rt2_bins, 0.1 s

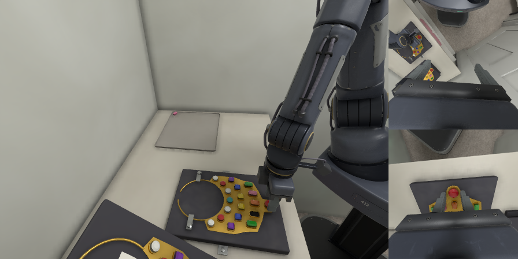R 369 -248 48, 0 0 -100, 75 66 0, 35. L 376 31 467, 0 0 -100, 0 100 0, 110. Base. Camera 722 -117 518, -50 -65 -57, -77 64 -5

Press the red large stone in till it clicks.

0 128 128 127 128 128 128 174 128 128 128 128 128 128 0 128 128 128
